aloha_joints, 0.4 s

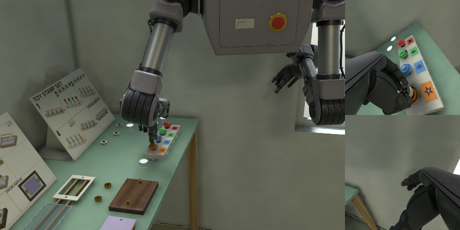R joints -23 0 137 21 -70 24, 361 -178 232, 10 57 -82, 98 -19 -1, 96, tips 15 -12 123, 26 105 124, 5 106 125, -16 106 122, -40 102 103. L joints -43 18 117 7 -37 10, 239 334 67, 0 0 -100, -100 3 0, 20, tips 15 -27 124, 22 -63 125, 5 -62 125, -12 -42 56, -28 -40 51. Torso joints 570. Base. Camera -1129 215 759, 92 2 -39, 1 -100 -4
[-0.751, 0.307, 2.050, 0.127, -0.643, 0.177, 0.21, 0.015, -0.027, 0.124, 0.022, -0.063, 0.125, 0.005, -0.062, 0.125, -0.012, -0.042, 0.056, -0.028, -0.040, 0.051, -0.400, 0.002, 2.400, 0.372, -1.228, 0.425, 1.00, 0.015, -0.012, 0.123, 0.026, 0.105, 0.124, 0.005, 0.106, 0.125, -0.016, 0.106, 0.122, -0.040, 0.102, 0.103, 0.570, 0.000, 0.000, 0.000]

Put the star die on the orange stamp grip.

[-0.740, 0.294, 2.023, 0.138, -0.626, 0.150, 0.05, 0.017, -0.047, 0.118, 0.021, -0.055, 0.122, 0.005, -0.051, 0.121, -0.012, -0.042, 0.056, -0.027, -0.039, 0.052, -0.401, 0.004, 2.400, 0.373, -1.226, 0.427, 1.00, 0.015, -0.012, 0.123, 0.026, 0.105, 0.124, 0.005, 0.106, 0.125, -0.016, 0.106, 0.122, -0.040, 0.102, 0.103, 0.570, 0.000, 0.000, 0.000]
